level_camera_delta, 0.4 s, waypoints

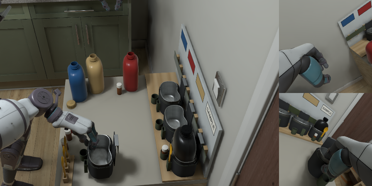R -179 985 716, 25 96 -9, 90 -26 -34, 3, tips 22 45 153, 29 66 155, 6 69 155. L -130 818 1452, 15 99 2, -99 15 -7, 23, tips 21 -36 153, 29 -80 155, 5 -80 155. Base. Camera 1102, 1 70 71, 100 -1 0

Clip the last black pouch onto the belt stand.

R531428562499500498497t502516495i500488495m500493497 L501500501t500500500i500499500m500500500 B500500500
